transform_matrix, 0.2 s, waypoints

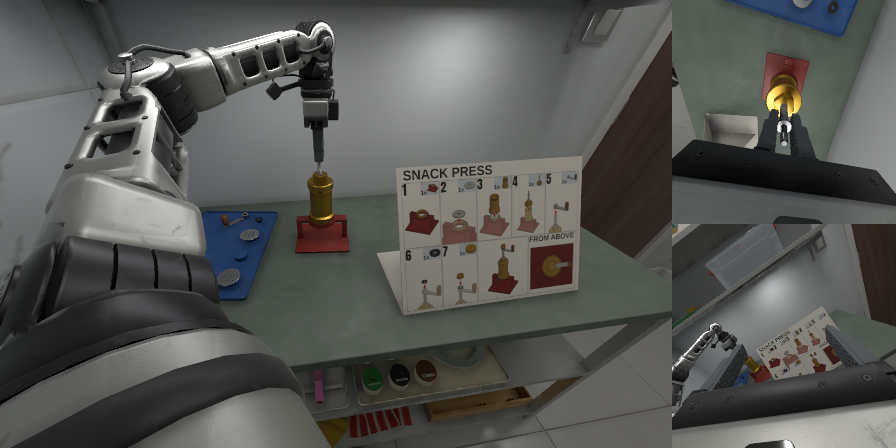R 407 -124 1218, 68 73 -7, 68 -67 -31, 110. L 421 514 1033, 0 0 -100, 64 77 0, 17. Base. Head 50 36. Camera 97 67 1231, 52 62 -59, 76 -64 0
right matrix: 0.269 0.681 0.680 0.407 -0.160 -0.665 0.729 -0.124 0.950 -0.305 -0.070 1.218; gripper: 0.110
left matrix: -0.768 0.640 0.004 0.421 0.640 0.768 0.000 0.514 -0.003 0.002 -1.000 1.033; gripper: 0.017
base: 0.000 0.000 0.000
head: 0.871 0.627

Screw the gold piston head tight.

right matrix: 0.269 0.682 0.680 0.407 -0.160 -0.665 0.729 -0.124 0.950 -0.305 -0.070 1.218
left matrix: -0.730 0.684 0.004 0.420 0.684 0.730 0.000 0.513 -0.003 0.002 -1.000 1.033; gripper: 0.000
head: 0.868 0.627
